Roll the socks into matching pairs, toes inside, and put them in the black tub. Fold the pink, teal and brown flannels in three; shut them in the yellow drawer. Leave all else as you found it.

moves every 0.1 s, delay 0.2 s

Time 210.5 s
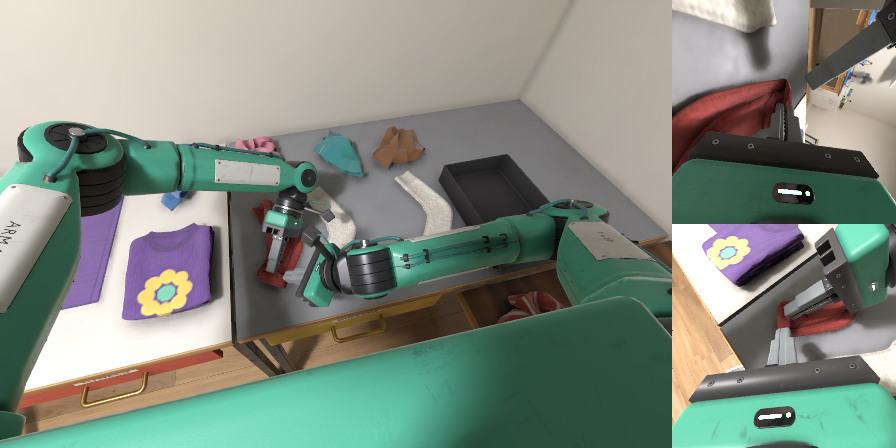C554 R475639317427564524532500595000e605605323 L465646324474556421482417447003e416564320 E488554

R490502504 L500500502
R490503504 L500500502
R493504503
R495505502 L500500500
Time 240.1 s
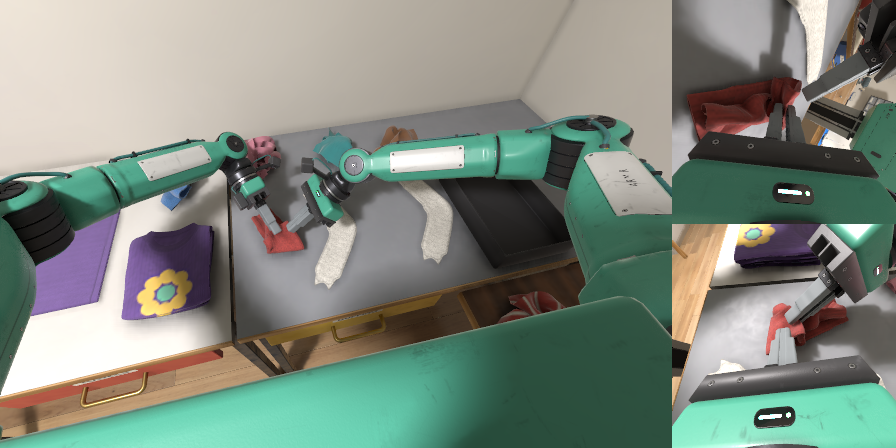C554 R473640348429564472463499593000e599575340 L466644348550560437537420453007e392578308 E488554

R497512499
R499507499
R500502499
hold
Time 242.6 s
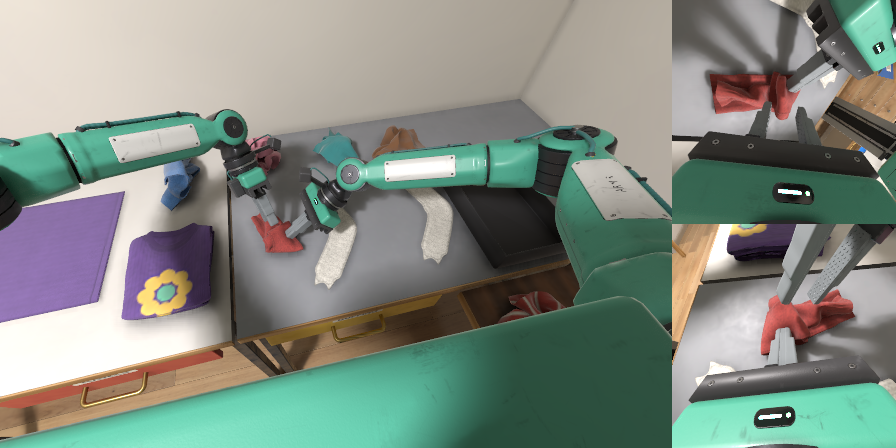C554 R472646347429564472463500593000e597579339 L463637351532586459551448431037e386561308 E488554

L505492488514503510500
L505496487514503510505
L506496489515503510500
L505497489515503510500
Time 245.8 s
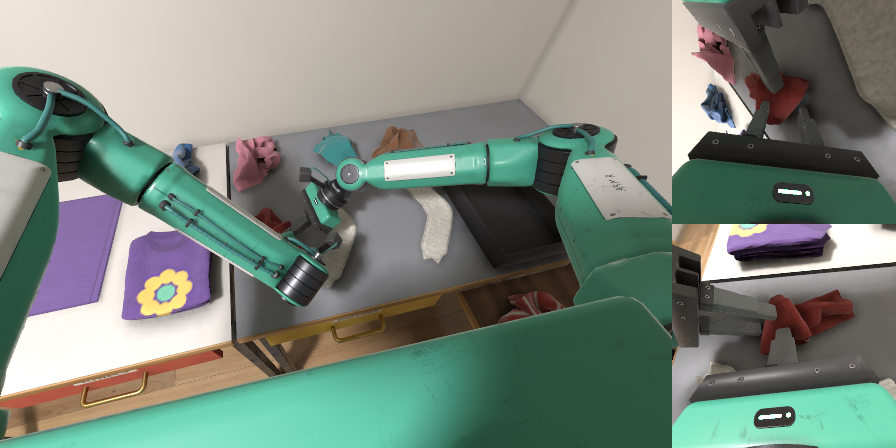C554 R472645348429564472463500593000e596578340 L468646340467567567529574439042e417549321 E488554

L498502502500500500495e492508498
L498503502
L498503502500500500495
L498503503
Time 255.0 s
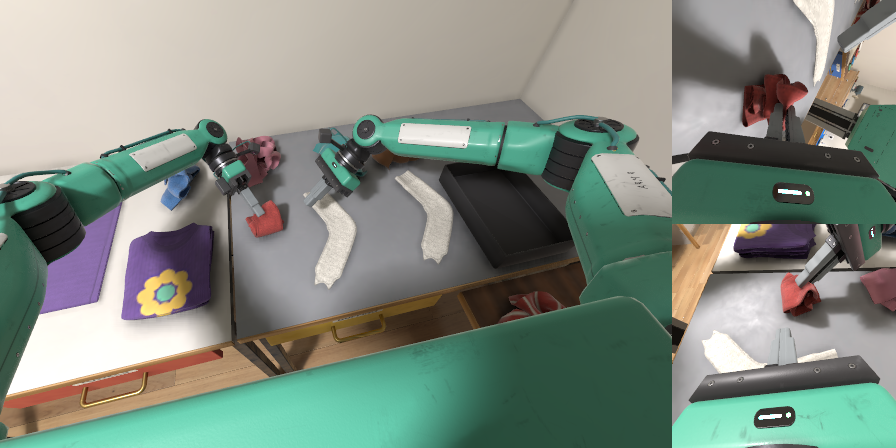C554 R483635363432564465454500589000e600575339 L455642360555559441540419456006e394579309 E488554

L496503497
L497502496e502500501
L498501496
L498500497500500500510
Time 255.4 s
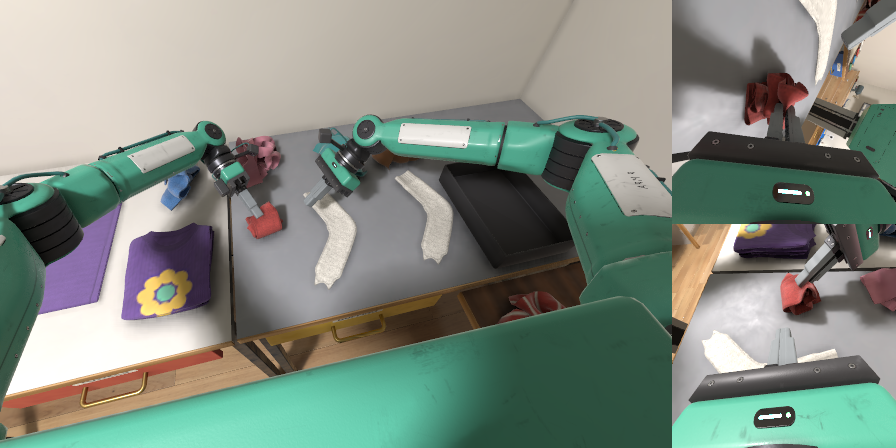C554 R483635363432564465454500589000e600575339 L453643359555559441540419456005e393580308 E488554

L499500497500500500504
L500498497501500501503
L501497497502500502500
L501495498502500502507
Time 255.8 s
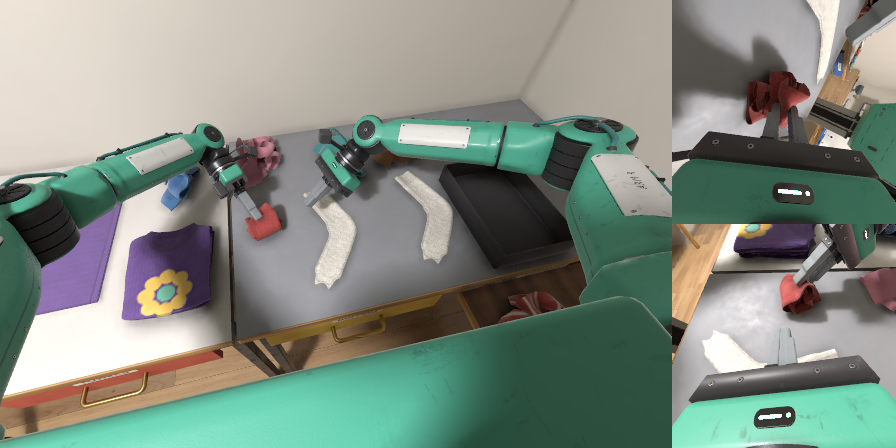C554 R483635363432564465454500589000e600575339 L453644358555559441540419456009e393579308 E488554

L500494500503500503500
L497493503505500504503
L495492506506500505500
L493490508506500505503
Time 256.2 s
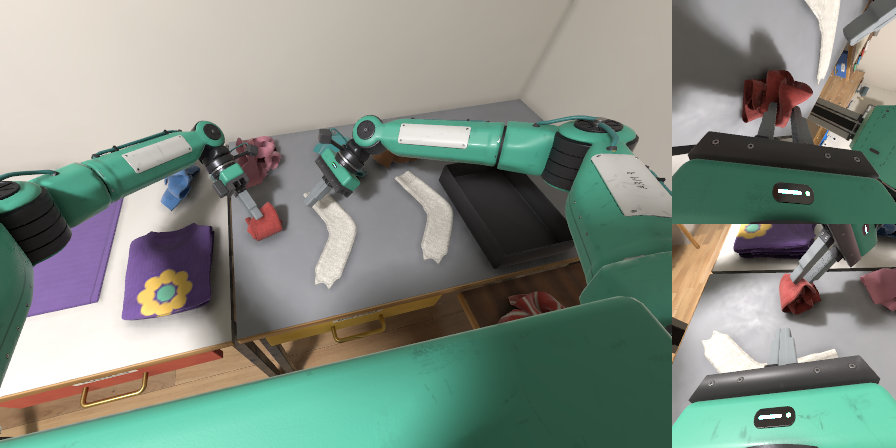C554 R483635363432564465454500589000e600575339 L453642358553563443543422454022e391577308 E488554

L493488506506500506500
L493488503506500506504
L493488500508502506500e493484499
L494489497510505506503e491482497
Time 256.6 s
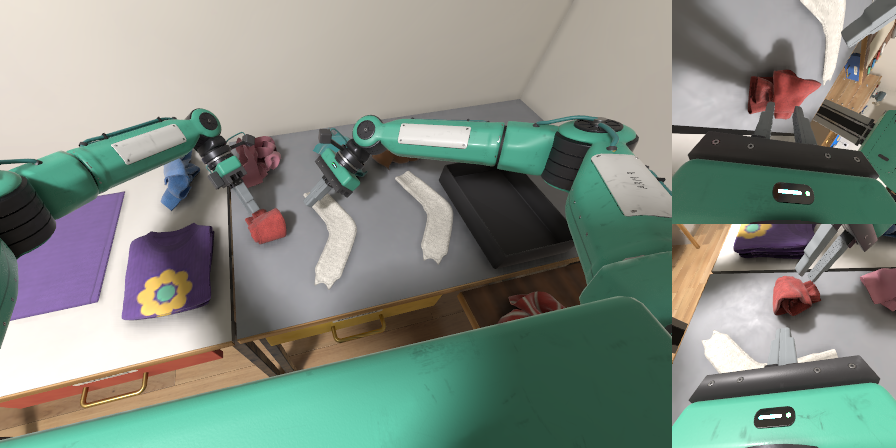C554 R483635363432564465454500589000e600575339 L450639361547571448548430447028e388572307 E488554

L494489495510506506500e491481497
L494489493510506507503
L494488491510506507500
L494488490511506507503
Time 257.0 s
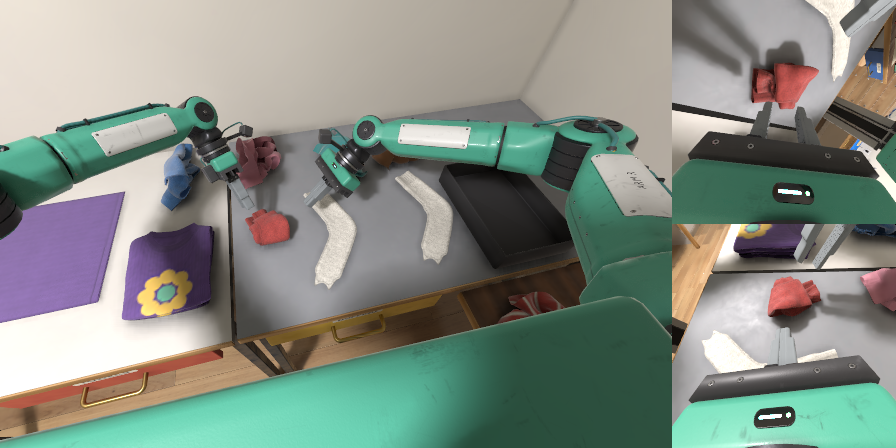C554 R483635363432564465454500589000e600575339 L448634361538582456551442436035e383564306 E488554

L494488488511506507500
L494488486510506507503
L494488483510506507500
L494487482510506507503
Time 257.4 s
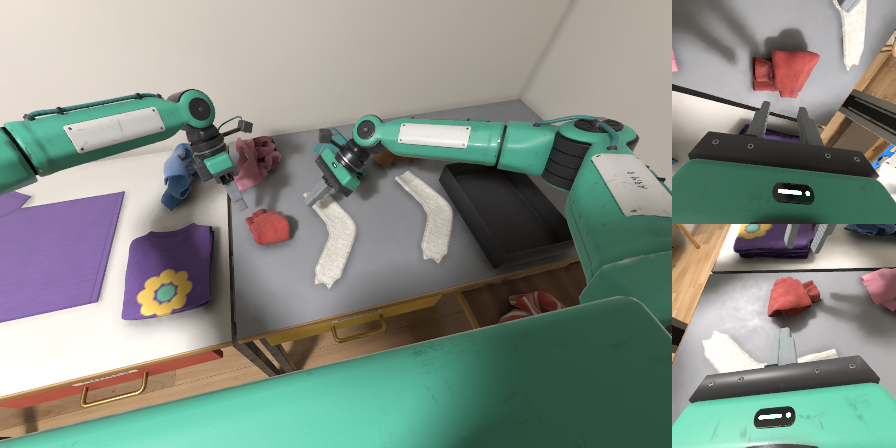C554 R483635363432564465454500589000e600575339 L445630358527590466550457425041e377556302 E488554

L494486480510506507500
L493487478510506507503e486482486
L493487475510506506500e488480486
L494487476510506506500e487484485
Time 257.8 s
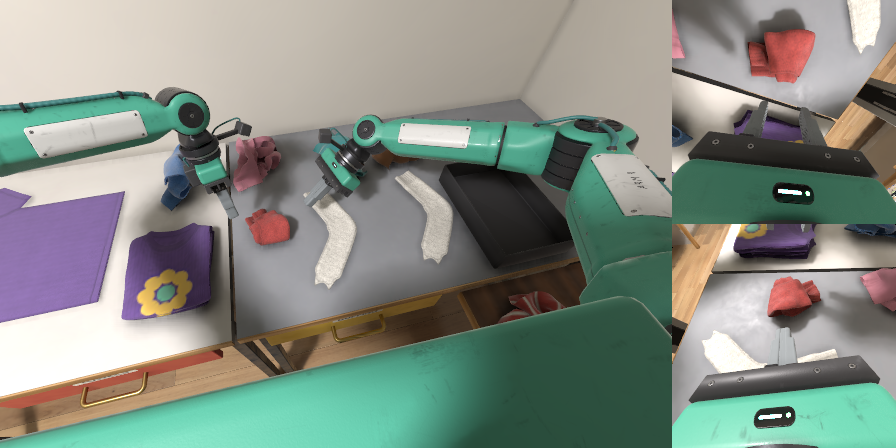C554 R483635363432564465454500589000e600575339 L443625351515597478546474415047e371549297 E488554

L497491484506504504500
hold
hold
hold
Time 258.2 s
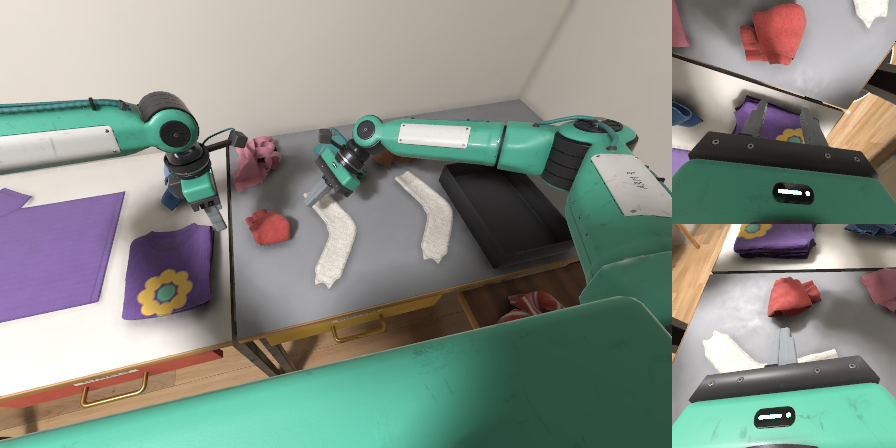C554 R483635363432564465454500589000e600575339 L440620341504600493540492409050e366542291 E488554

hold
L500499498
hold
hold
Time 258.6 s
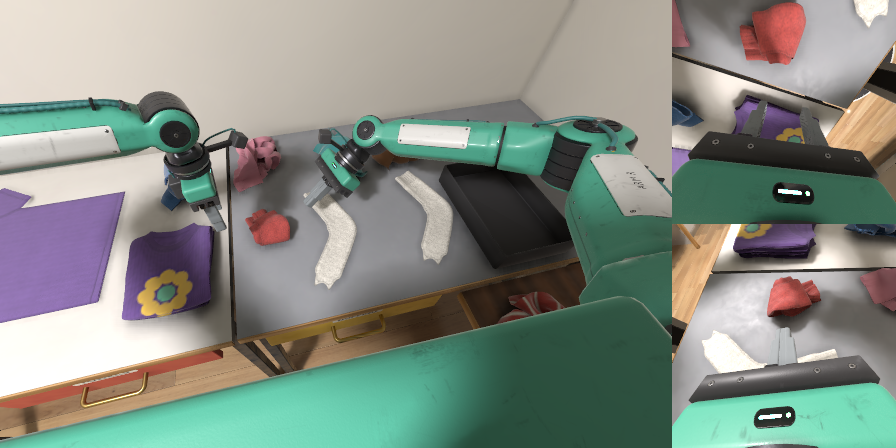C554 R483635363432564465454500589000e600575339 L440620341504600492540491409050e366542291 E488554

hold
R495496498503500496517 L497498496501501500500
R490492496505500491535 L493497492501502501500
R487490495506500489500 L490497491501502501500
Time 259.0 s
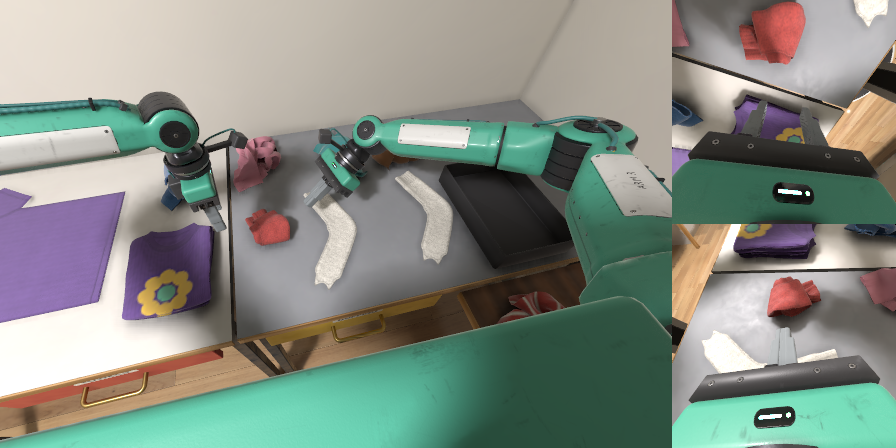C554 R483635363432565465454500589000e600575339 L440620341504600492540491409050e366542291 E488554

R488493495506501489533e479473512 L490497492501502500500
R489495495506501489500e478473511 L491497492501502500500
R489495495506501489517 L491497492501502500497
R489496495507501489500 L491497492501502501497
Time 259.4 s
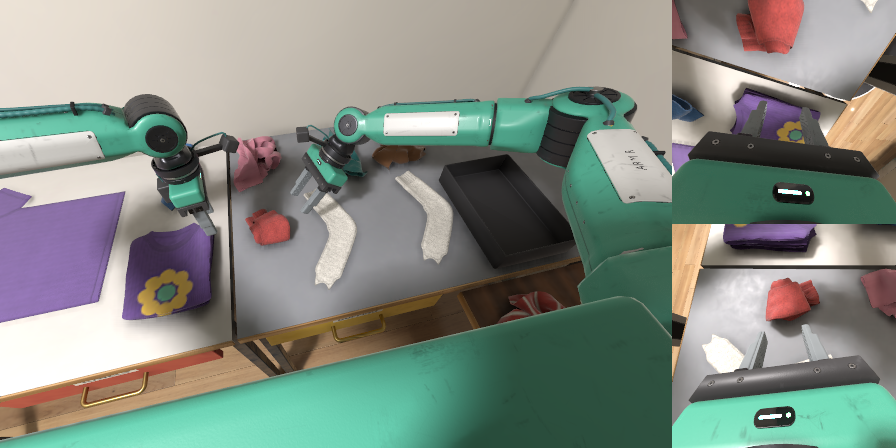C554 R478632362443577471454499589052e594565343 L436619338503600494537493407050e363542287 E488554

R489496494507500489518 L492497492501503501500
R489497494506500489500 L492497492501503501500
R490498495506501489517 L491497492501502500500
R490499495506501489500 L491497492502502500500
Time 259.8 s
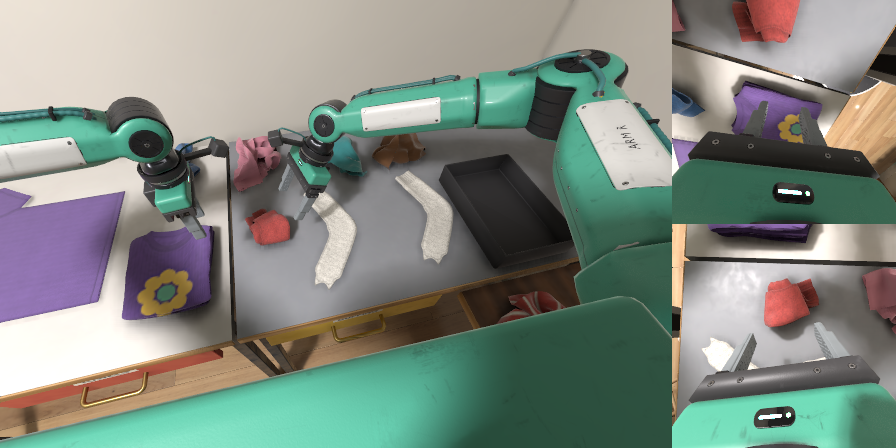C554 R473630360457588480455498589087e584555347 L432618335502600495533495406047e359541283 E488554

R489499494506501489500 L491497492502502501500
R489500494506500489500e466481502 L492496492501503501500
R489501494506500490500 L492497493
R488504493506500491500 L492497492501502500500e495498491
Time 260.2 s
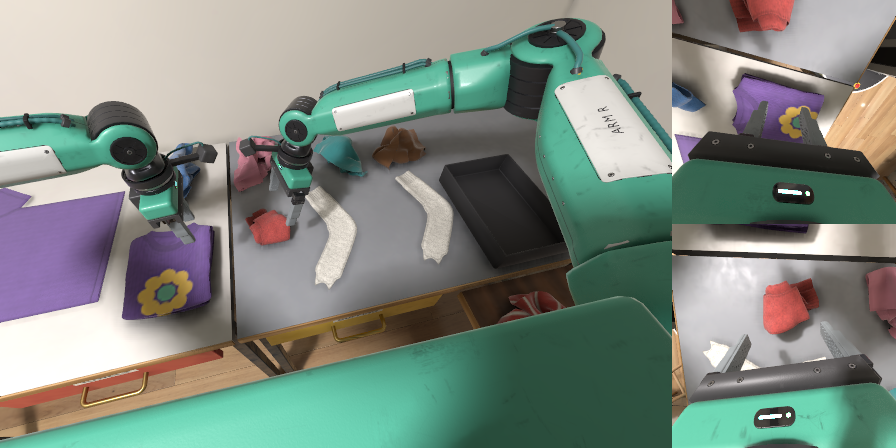C554 R468630358471595488456498590104e572547349 L428617332501600497530497405047e356541278 E488554

R487506493506501492503 L492497492501502500497e494498490
R488507493506501492500 L492497492501502501500e495498491
R491508493506500491500 L492497492501503501500
R493509495506500491500 L492496492501503501500
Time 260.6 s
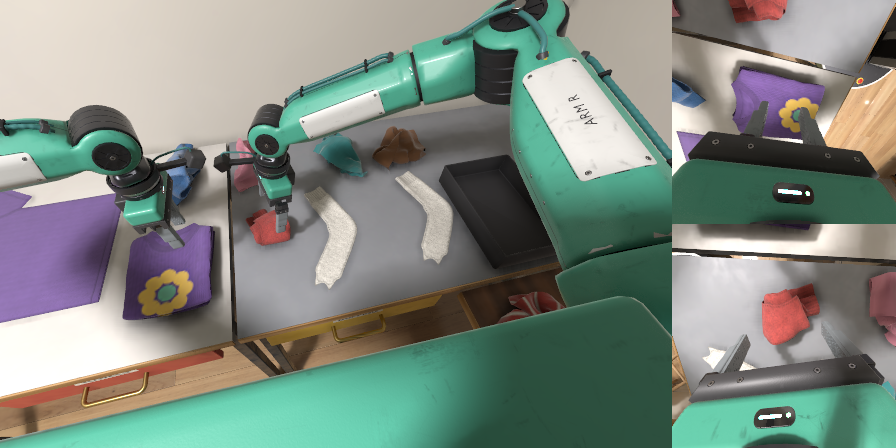C554 R463633356483598496455496589107e558541349 L425616329501600498527498404045e353541273 E488554

R496509497506500492500 L493496493501502500500
R499510497 L496498495501501500500
R501510498
R502511500501500500500
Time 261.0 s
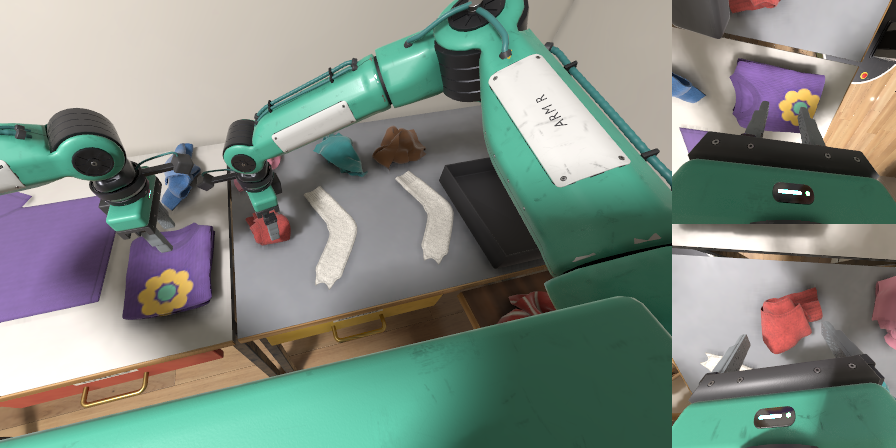C554 R460637354497600505455494589107e546539347 L421615326501600500524500403044e351540269 E488554

R502512500
R501513499
R500513498
R500514498e495510500
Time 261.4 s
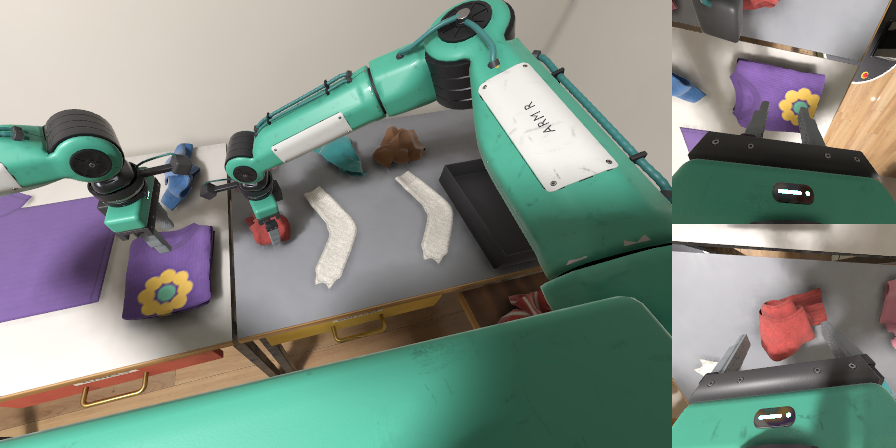C554 R460642354497600506455494589107e544541347 L421615326501600500524500403044e350541268 E488554

R501514499e496509500
R502509500501500500500e498506500
Re499503500
hold
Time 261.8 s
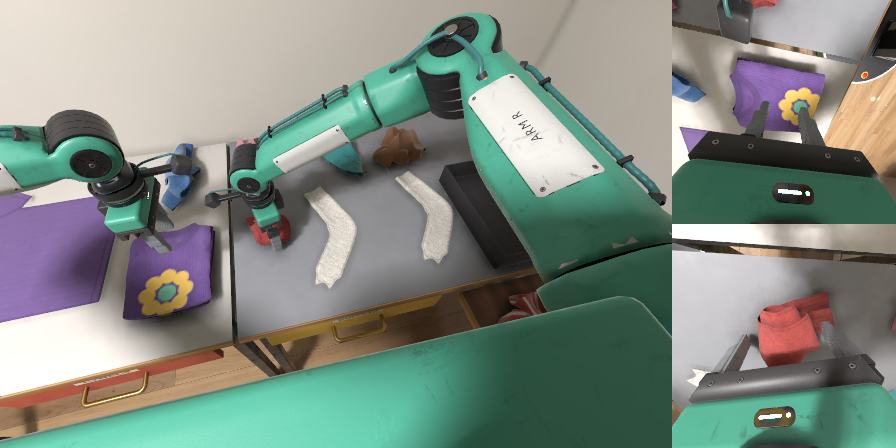C554 R460649353497600506455493589107e542545347 L421615326501600500524500403044e351541268 E488554

hold
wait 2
L502499500
R502499500 L502499501
hold
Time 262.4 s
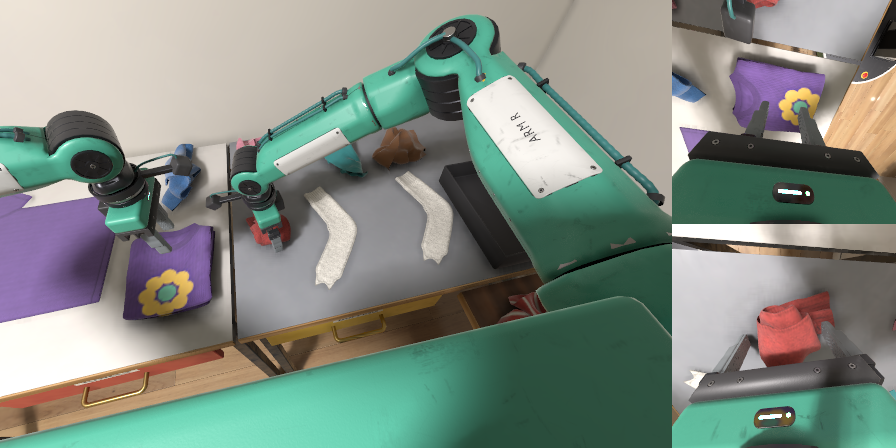C554 R460649353497600506455493589107e542546347 L421615326501600500524500403044e351541268 E488554

hold
hold
R500500500499500500495
R500502501497500499500
R500503502497500499500
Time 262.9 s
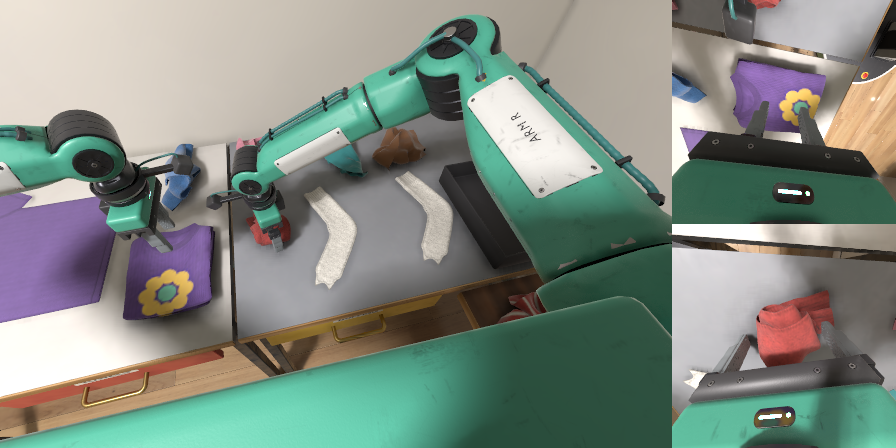C554 R460649354497600506455493589107e542546347 L421615326501600500524500403044e351541268 E488554

R499502503497500499495
R499500503495500498500
R499498503494500497495
R500498503494500496500
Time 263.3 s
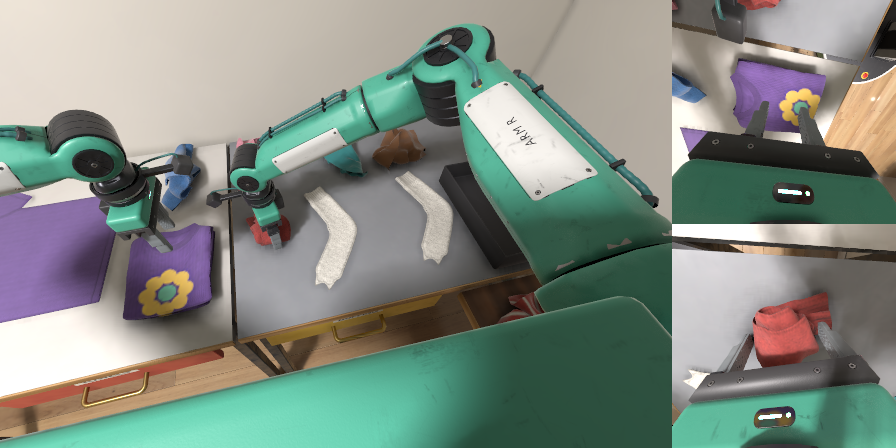C554 R460651354498600503455497589097e542549347 L421615326501600500524500403044e351541268 E488554

R500498503493500496495
R499498503493500497500
R499498503493500497495
R499499503493500497500
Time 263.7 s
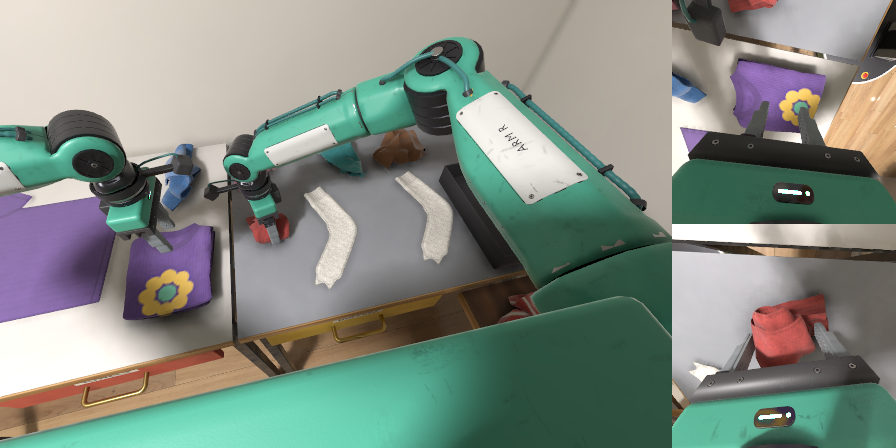C554 R459650356503600494455507589087e539552347 L421615326501600500524500403044e351541268 E488554

R499499503493500497495e487510497
R499500504494500497500
R499501504494500496495
R499502504493500496500
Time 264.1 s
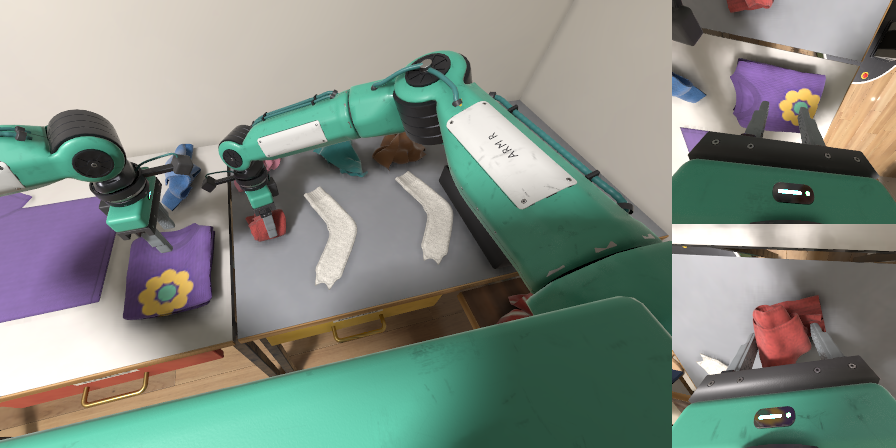C554 R458649358508598483456519588076e536555346 L421615326501600500524500403044e351541268 E488554

R500502503494500497495
R501503501496500498500
R502503499498500499495
hold
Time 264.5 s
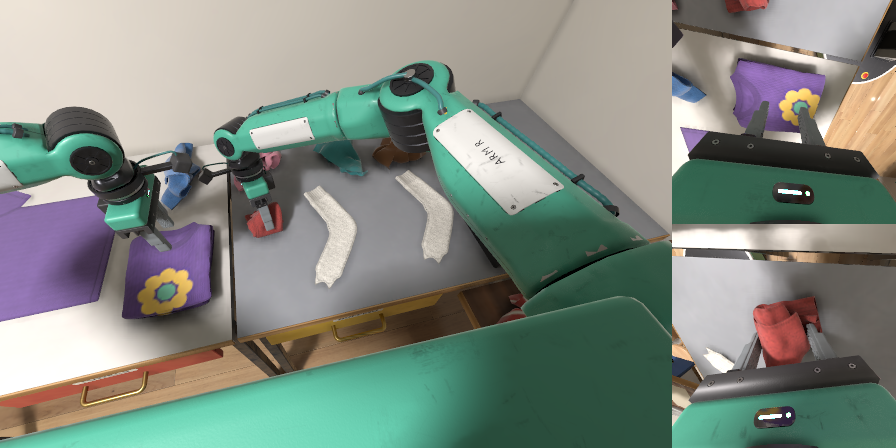C554 R457648361513596474457528585065e531558345 L421614326501600500524500403044e351540268 E488554

R502503498499500499495
hold
R502502498500500499495
hold
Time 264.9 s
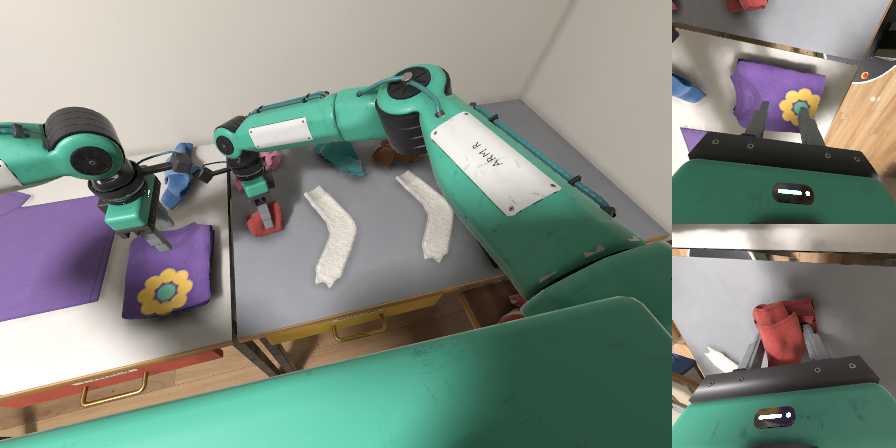C554 R457648361513595473457530585055e530559345 L421614326501600500524500403044e351540268 E488554

R502502498500500500495
hold
R502501499500500500495
hold
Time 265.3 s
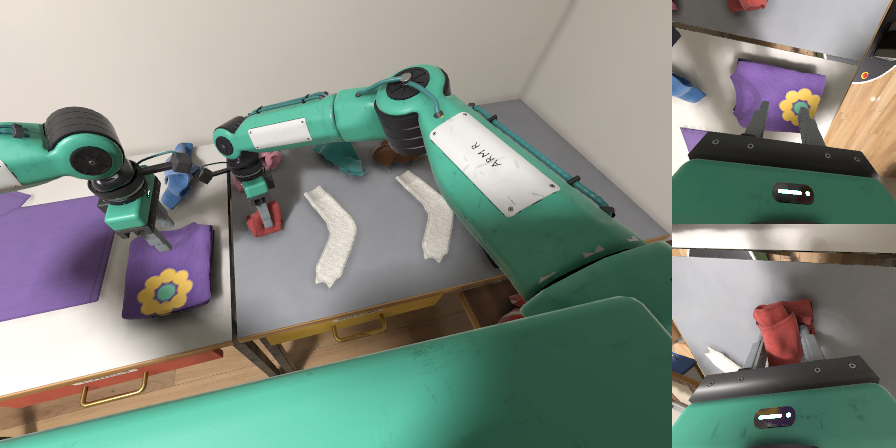C554 R457648361514595473457530585045e531559344 L421614326501600500524500403044e351540268 E488554

R501501499500500500495
R503497499499500499500
R505490499499500499495
R506485500499500499500
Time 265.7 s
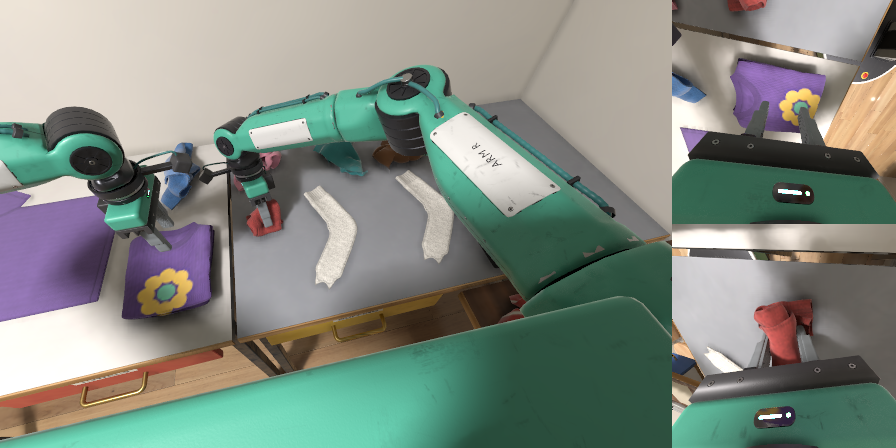C554 R457648360513595473457530585035e531559344 L421614326501600500524500403044e351540268 E488554

R506484500498500499495e501491500
R506484500
R506483500499500499497
R506483500498500499500
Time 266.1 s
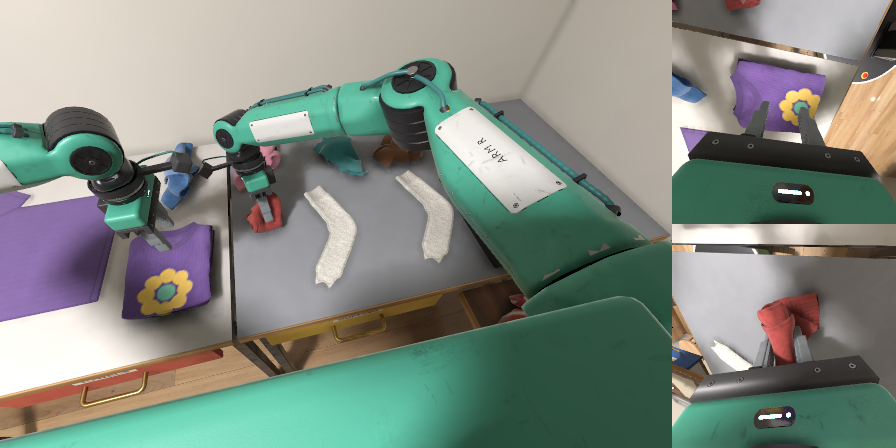C554 R458644360515595471457532584026e532556345 L421614326501600500524500403044e351540268 E488554

R505483500
R506483500498500500500
R506484500498500499500
R505488500
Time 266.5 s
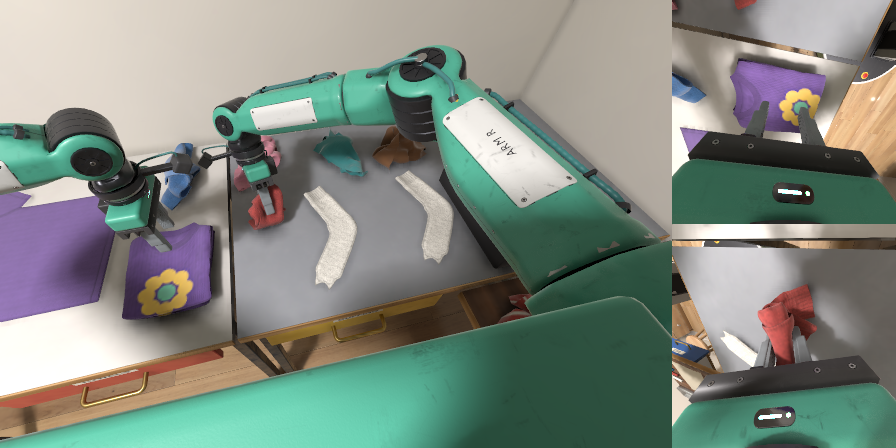C554 R460638361516594469458535584023e534553346 L421615326501600500524500403044e351540268 E488554

R503493499
hold
hold
hold
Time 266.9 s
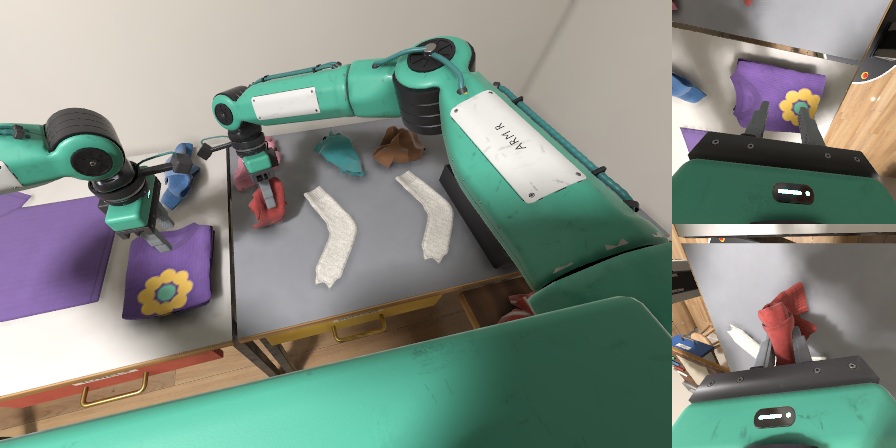C554 R462632361517593467458537583023e536551346 L421615326501600500524500403044e351541268 E488554

R501501496505500503500 L508502507497498499496
R501502492510500505500e512488503 L514506516494496497491
R503503492512500506500e513485503 L517507520492495497500
R503504492512500506500e514487502 L516507520492495497495
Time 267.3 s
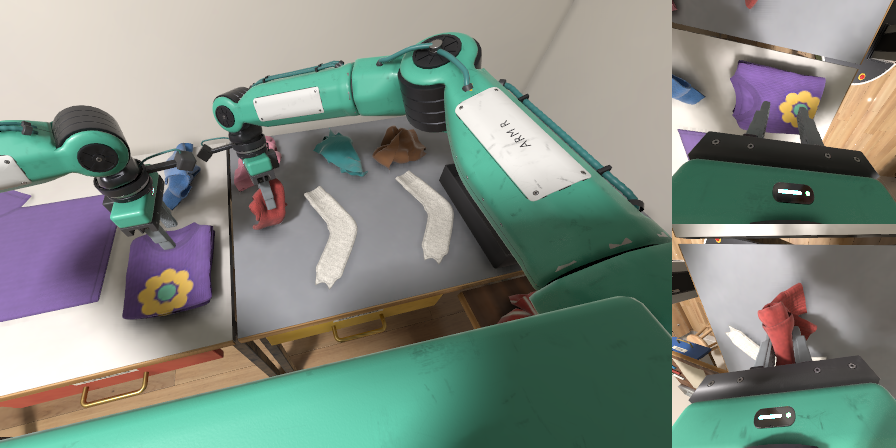C554 R462633360514595472457532585023e537550347 L423616329502600497526497403035e352541270 E488554

R503504491512500506500e513490502 L515508519493495497500
R502503491511500506497e511489501 L515507519493495497495
R502504491511500506496e509489500 L515507519493495496500
R503506491512500506500e508491500 L516507519493495496495
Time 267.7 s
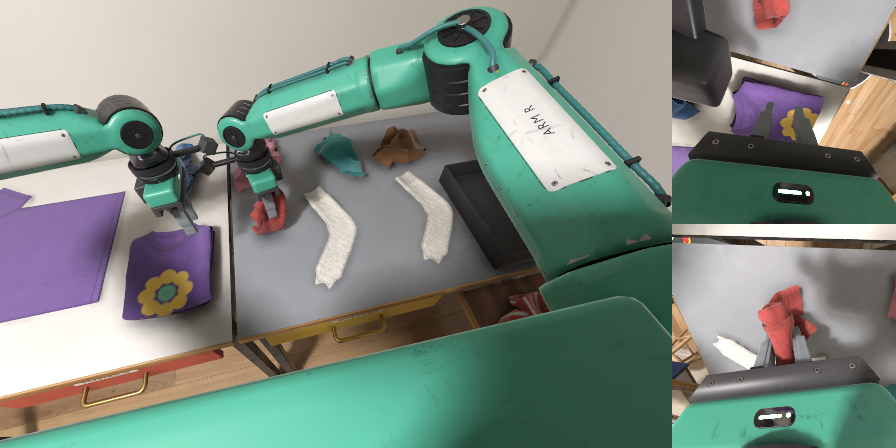C554 R463635357506599489455513589023e544544347 L429620337507599486532484407025e359543281 E488554

R503505491512500506500e505488499 L516507519493495497500
R503506491511500506500e503490499 L516507519493495497495
R503506491509500505500 L515507519493495497500
R503507491507500504500 L515507519493495497495
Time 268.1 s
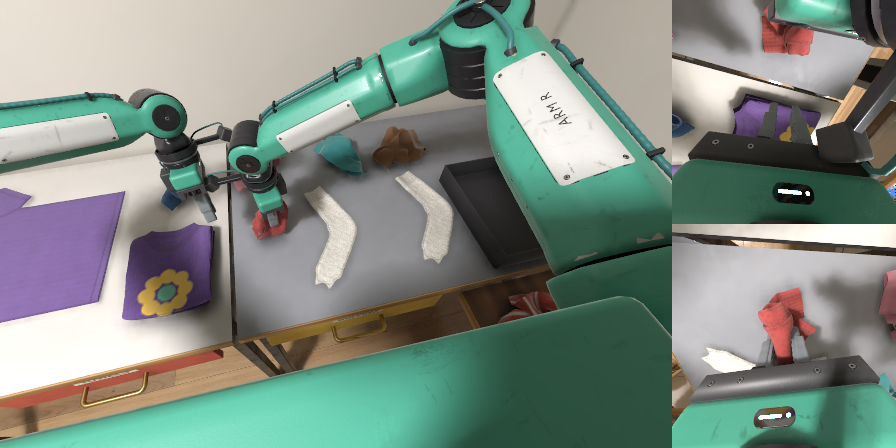C554 R463637353497600506455493589020e547538347 L435623346514596475538472412015e366546291 E488554

R504508492507500503503 L515508519492495496500
R504508492507500503500 L515507520493495496500
R504508491506500503497 L515507519493495497500
R504509490506500503500 L515507519493495497491
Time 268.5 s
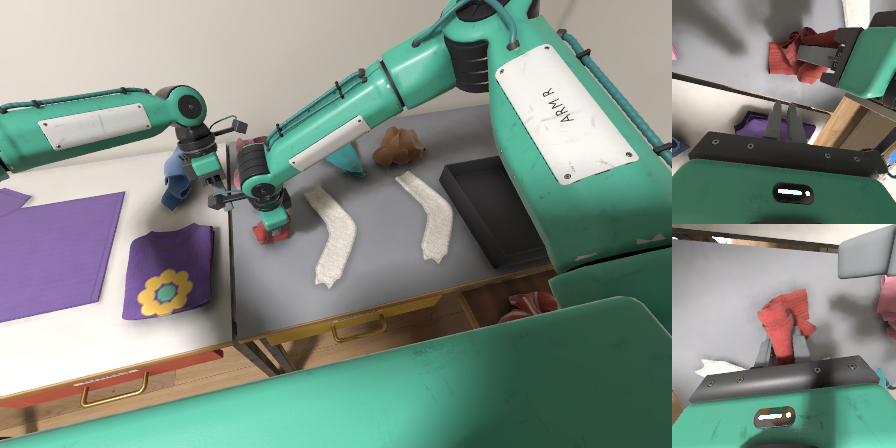C554 R464640350492598516456482588023e547535347 L441626353520592467542461418009e375552300 E488554

R505511491506500503500 L516508518493495497500e529514520
R504510492506500503500e496504500 L514507517493496497500e529512517
R503505495 L509504511496497498500
R501501497501500501500
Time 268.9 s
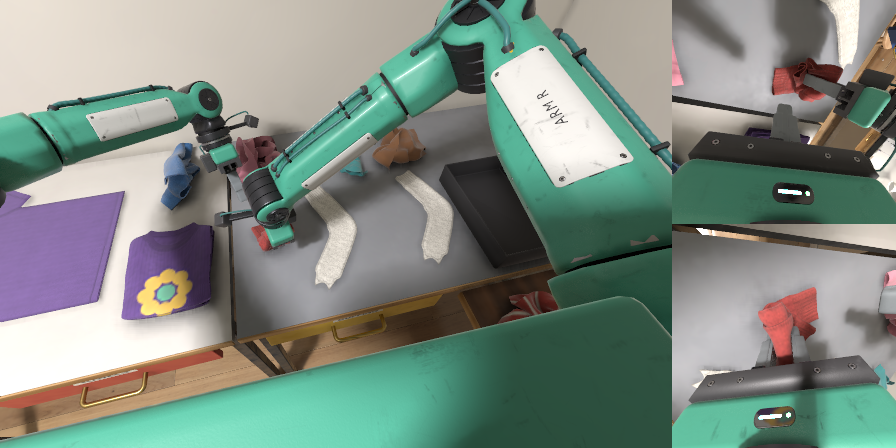C554 R466644346487596525457472586021e546536347 L447629362527587458546450426000e385557307 E488554

hold
R500499499500500500503
hold
R501499500500500500497 L501499499
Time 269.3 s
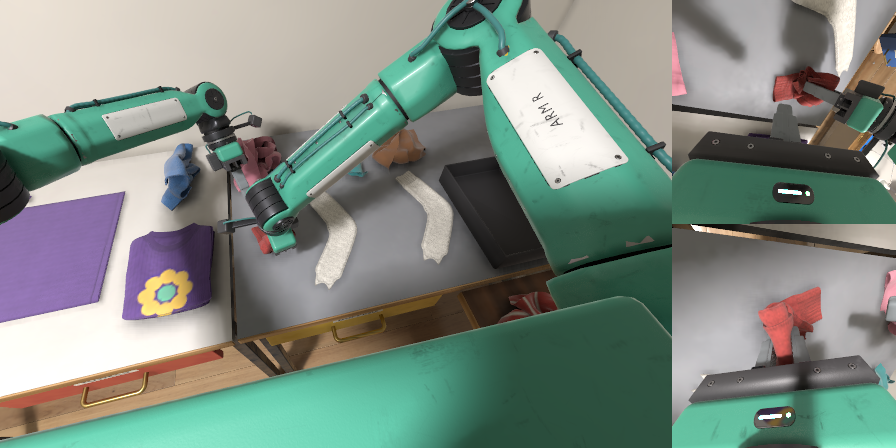C554 R466646345486595528457469585022e546536347 L449631365530585456547447429000e389560310 E488554

hold
R501500500
hold
hold
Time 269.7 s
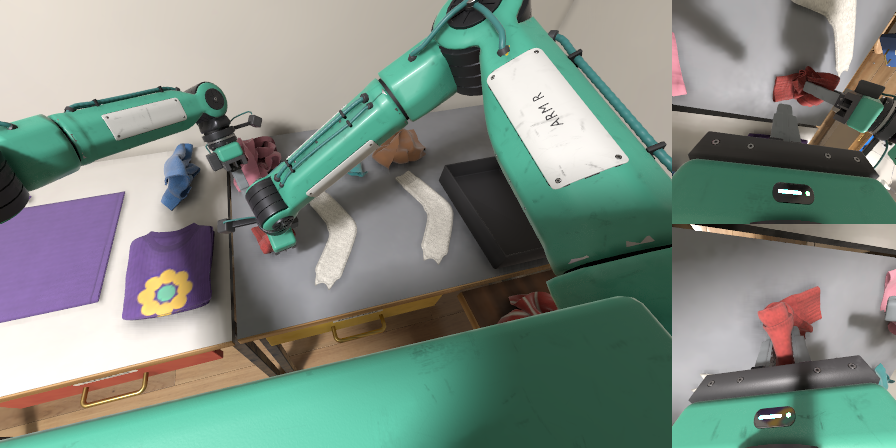C554 R466646345486595527457469585021e546536347 L449631365530585456547447429000e389560310 E488554

hold
R501499499
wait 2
R501499498501500500517
R501499497501500500533
R502499496500500500500
R502499496500500500516
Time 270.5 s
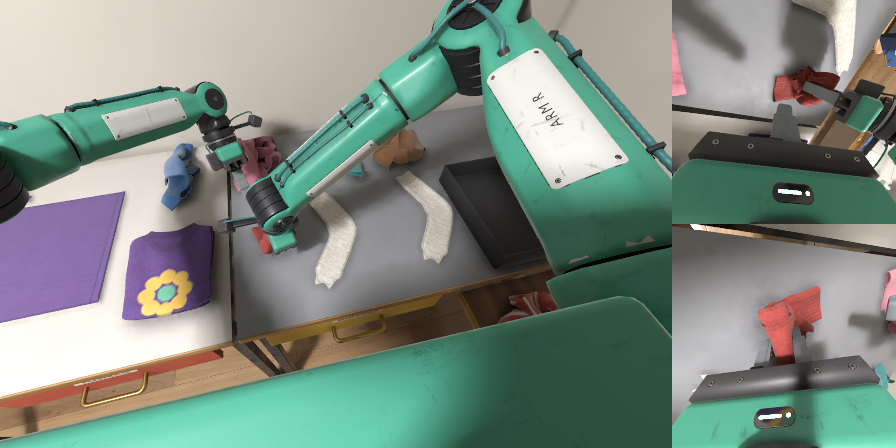C554 R466646345486595528457469585034e546536347 L449631365530585456547447429000e389560310 E488554

R503499496
R503499496
R503498496
R502496496501500501500
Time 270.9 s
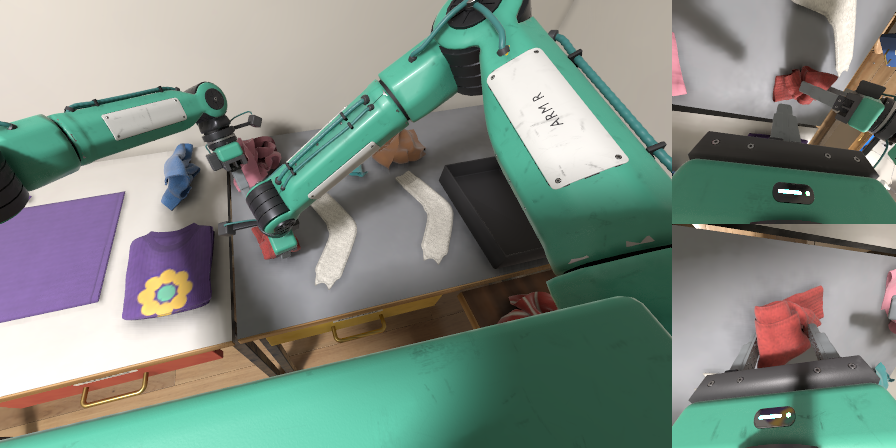C554 R467646344486595528457469585070e546536347 L449631365530585456547447429000e389560310 E488554

R503493497502500501500
R504490496502500501500
R504487496502500501500
R504484496
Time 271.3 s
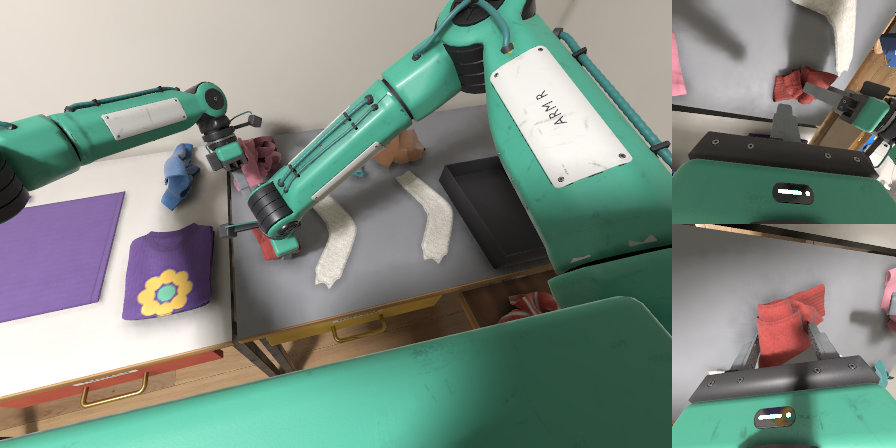C554 R468645343485594529457467584070e547535346 L449631365530585456547447429000e389560310 E488554

R504482496502500501500
R504481496e505485497
R505480495502500501500
R505479496
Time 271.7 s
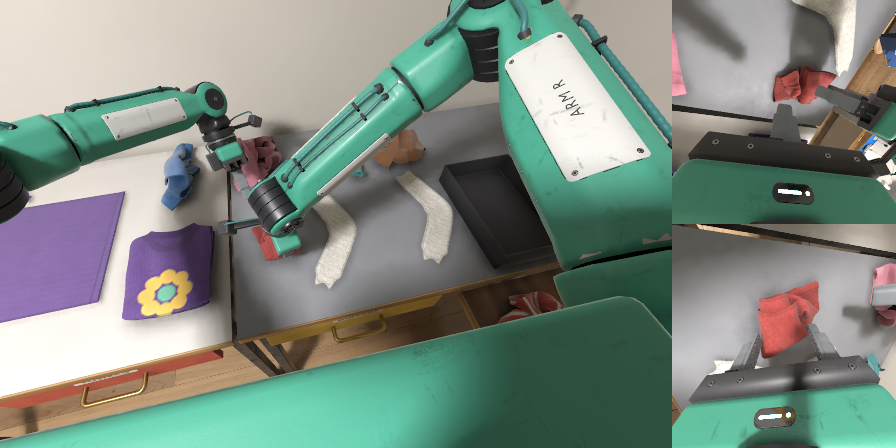C554 R469640341484594531458465584070e549531346 L449631365530585456547447429000e389560310 E488554

R504486497
hold
hold
hold
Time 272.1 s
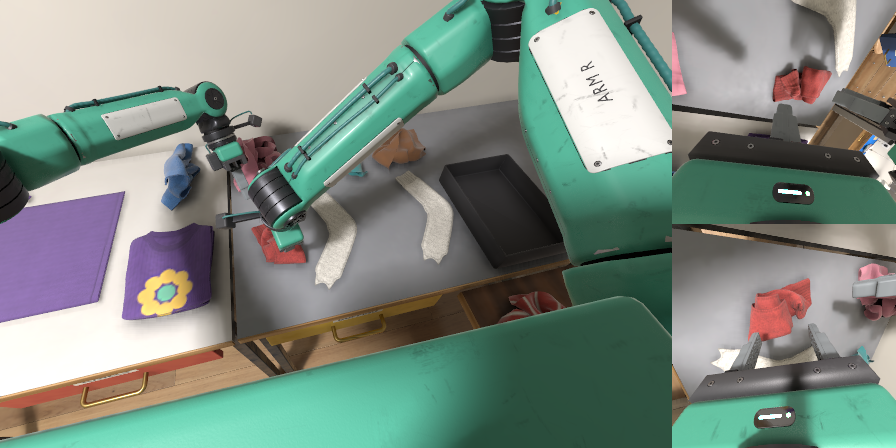C554 R471631340483593534458462583070e552525345 L449631365530585456547447429000e389559310 E488554

hold
hold
R500499498
hold
hold
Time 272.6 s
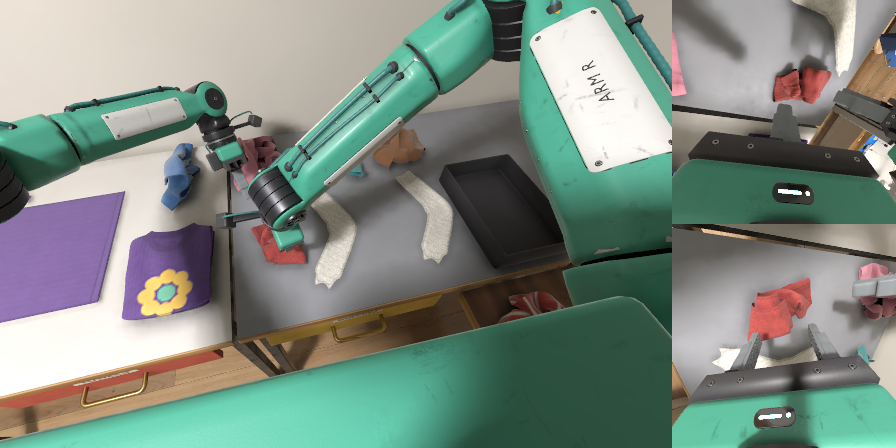C554 R471631340483593533458462583070e552525345 L449631365530585456547447429000e389559310 E488554

hold
R502499499499507502494 L510506494498500499500
R504499500497514504489 L518513488496500497500
R505499501496517506500 L521516486495500497500
R504498501496517506494 L518514488495500497500
